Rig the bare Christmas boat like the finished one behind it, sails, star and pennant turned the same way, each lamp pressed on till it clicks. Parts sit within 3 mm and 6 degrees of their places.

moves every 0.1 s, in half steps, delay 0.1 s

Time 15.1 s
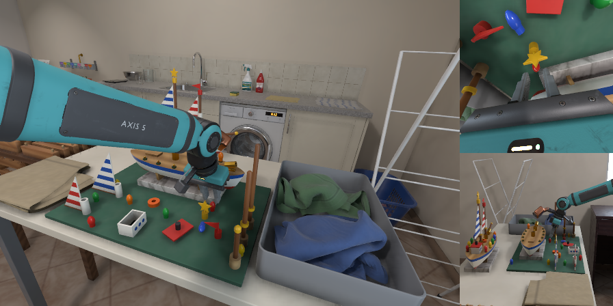C523 R492597386513594532408500538028

hold
R500514503
R502530506
R502540506
R502534506
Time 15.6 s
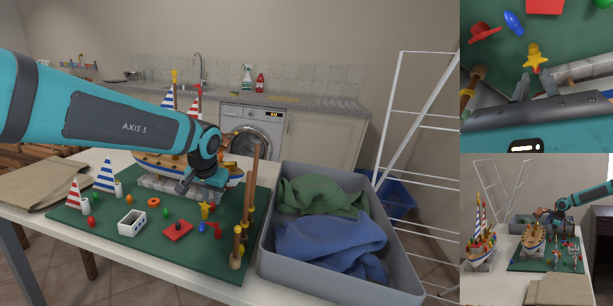C523 R492599386513594532408500538028

R500522503
R501514502
R499508498
R499504498
hold
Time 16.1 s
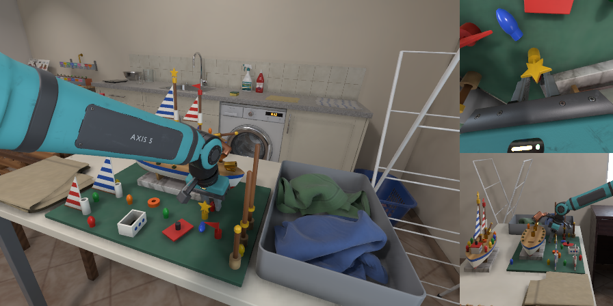C523 R493605387513594532408500538028

hold
R499498498500500500472
hold
hold
hold
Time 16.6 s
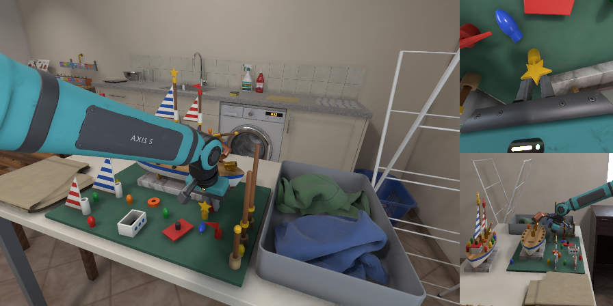C523 R493606387513594532408500538016

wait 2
R497482500
R494462499500504500500
R483428500500512500500
R467406502500520500500
R447394509500528500500
R430398516500532500500
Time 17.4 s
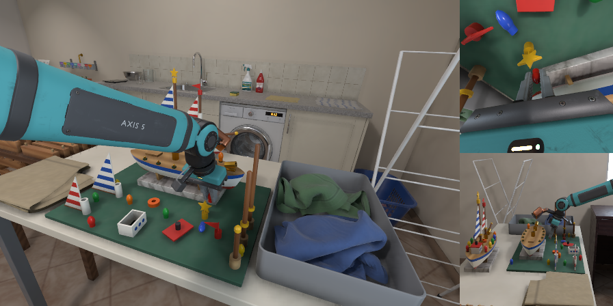C523 R490595387515594531410499544016

R417406529500538500500
R411418538500540500500
R409430549500542500500
R410442556500544500500
R412452567500544500500
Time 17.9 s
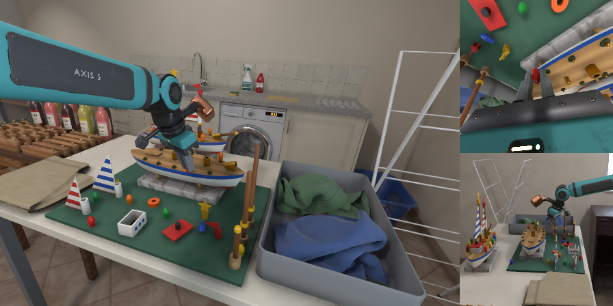C523 R472575394523594525427500569016

R414462573500544500500
R419472582500544500500
R422480590500544500500
R428492598500542500500
R435502605500540500500
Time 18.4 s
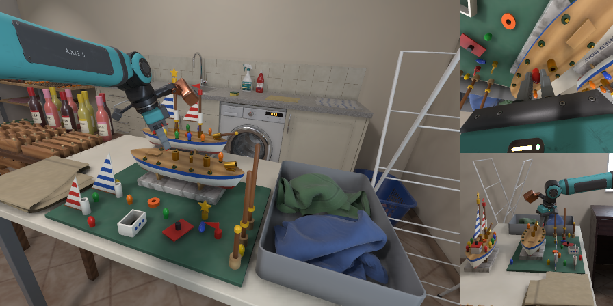C523 R452566412531594515456500590016

R448516608500536500500
R459528607500532500500
R476538589500524500500
R487540564500516500500
R498532531
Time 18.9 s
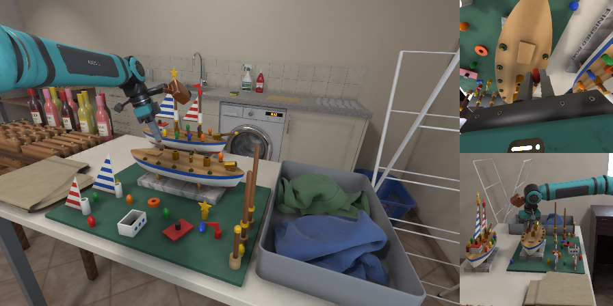C523 R440571437534594505483500599016

R501522512
R502510499
hold
hold
hold
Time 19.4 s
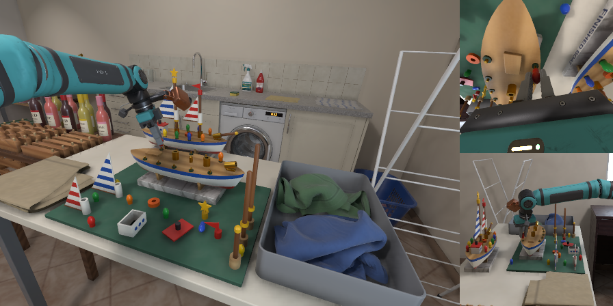C523 R440576441534594504486500599016

R502498499
hold
R503498498
hold
R503496498
hold
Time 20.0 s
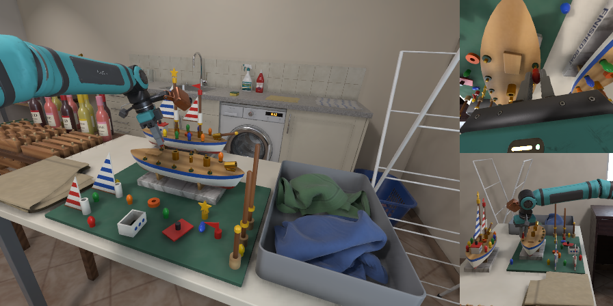C523 R440576441534594504486500599016

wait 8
R501496494
hold
hold
hold
hold
R500500497
R499502496
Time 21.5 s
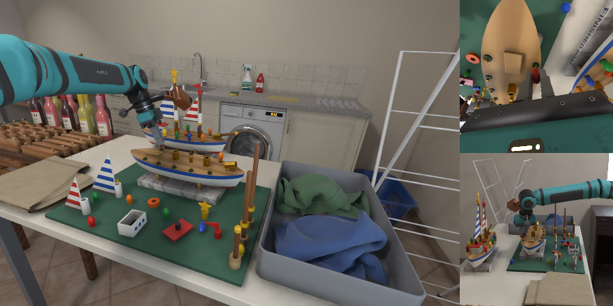C523 R440576441534594504486500599016

R499506496
R500508497
R502512499
R502514499
R502516499
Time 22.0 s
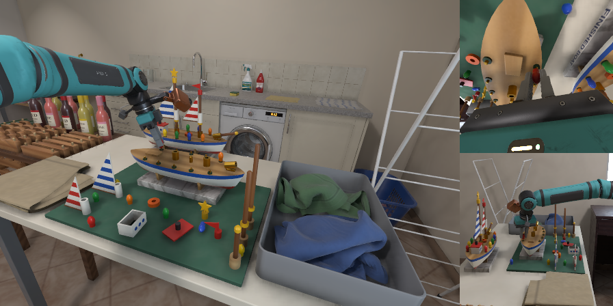C523 R440578440534594505486500599016

hold
hold
R502508499
R502500499
R502496499
R502490499
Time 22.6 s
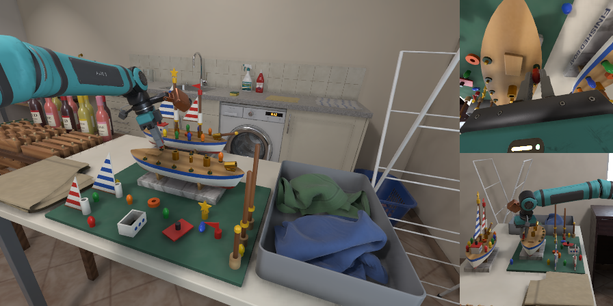C523 R440578440534594504486501599016

R500488497
hold
hold
R500496497
hold
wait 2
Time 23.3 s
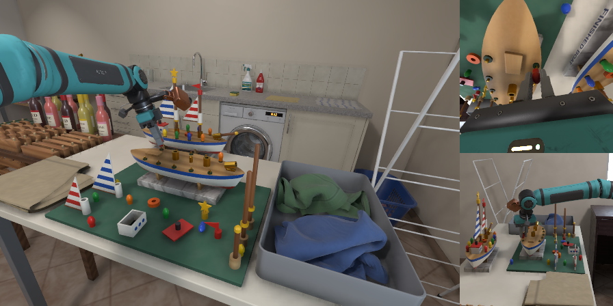C523 R440576441534594504486500599016

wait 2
R502500499
R503504500
R503506500
R502506499
R502502496
hold
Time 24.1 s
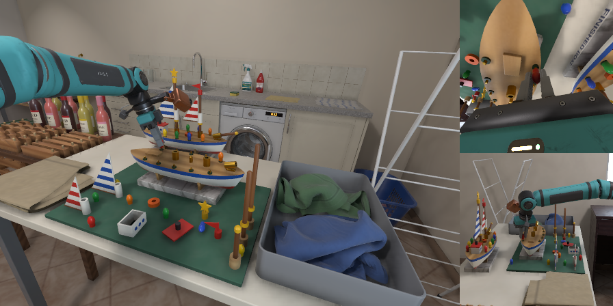C523 R440578441534594504486500599016

R503500498
R504500499500502500500
R502500499
hold
R499500498
R499498496
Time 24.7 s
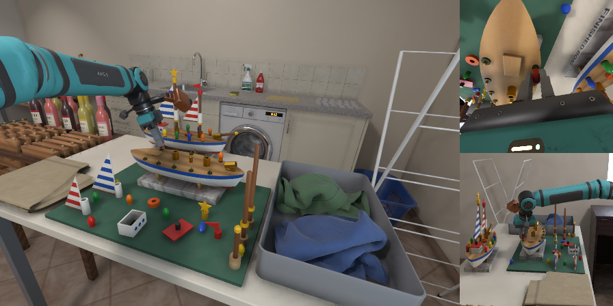C523 R440578441534594504487500599016

R501496494
R502496493
R505496496
hold
R504496499
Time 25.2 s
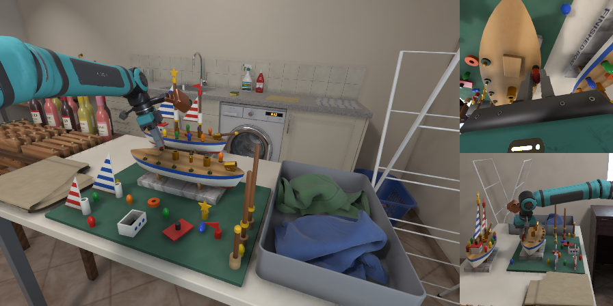C523 R440578441534594505487500599016

R504498499
R502500499
R500502497
R500506497
R502508496
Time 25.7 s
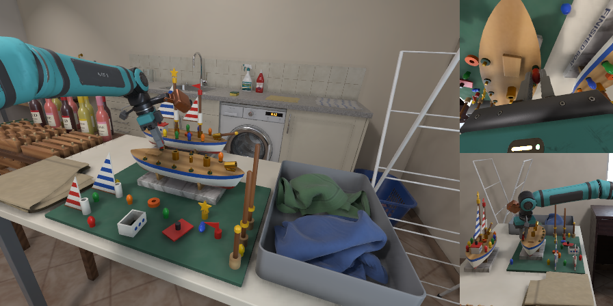C523 R440579441534594504487500599016

hold
hold
R502510496
R502516496
R502520496
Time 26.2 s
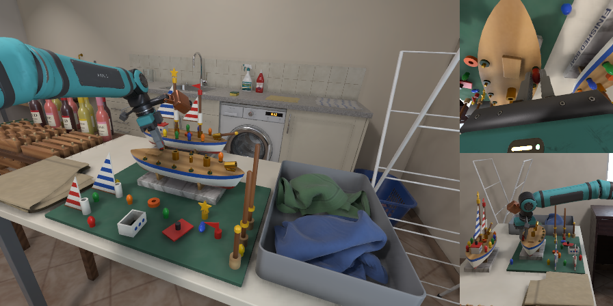C523 R440579441534594505487500599016

R503524498
hold
hold
hold
hold
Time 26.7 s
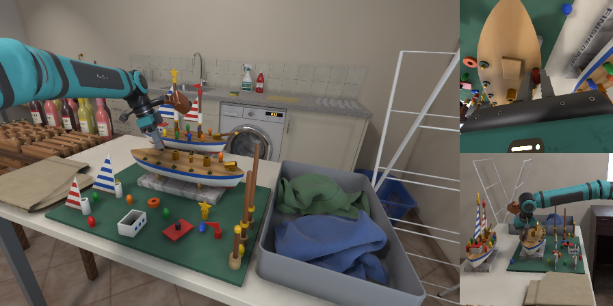C523 R440580441535594505487500599016

R502508496
R502500496498500501512
R502498496
R502494496
hold
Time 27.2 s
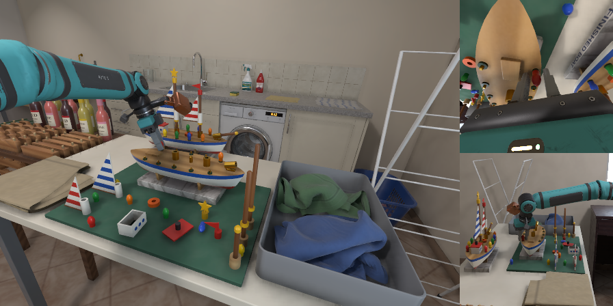C523 R440581441534594504487500599028

hold
hold
R498480497
R492462496
R483444490502504499500
R468440484502510499500
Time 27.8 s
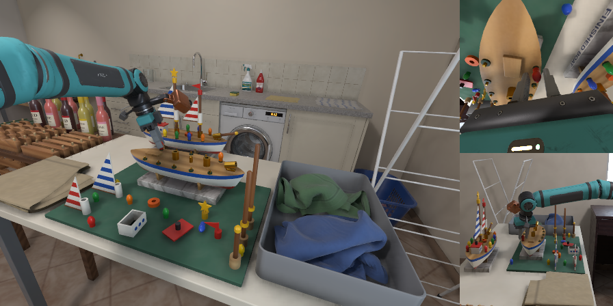C523 R440578441534594504487500599028

R441450464501520494500
R417468447500530493500
R404488437500538490500
R408506436500542490500
R417524437497544490500
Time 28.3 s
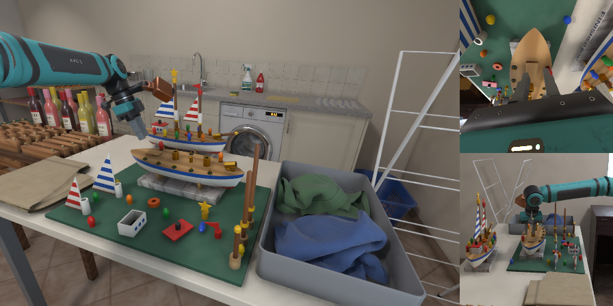C523 R425569432539592499504500600028

R424538437496544491500
R435556439496544491500
R447574442496544491500
R468592449496540491500
R488596459495534494500
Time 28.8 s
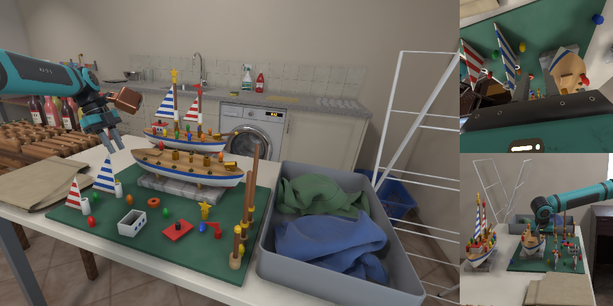C523 R408579419543589483538499592028

R502580472495522496500
R507554482497512500500
R507530490
R506514495500502500500
R503506498
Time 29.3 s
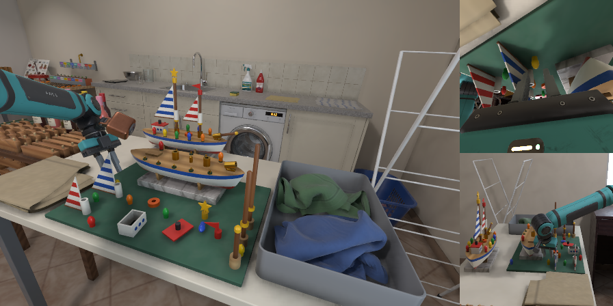C523 R407596413542587474553500584028

hold
hold
hold
R504512495
R508528494
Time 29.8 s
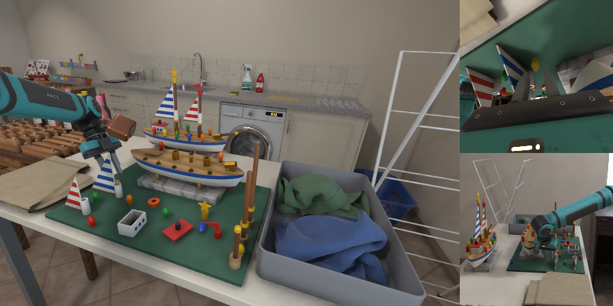C523 R408597413543586473554500584028

R510538493
R508534494
R506524495
R504514495
R505506496
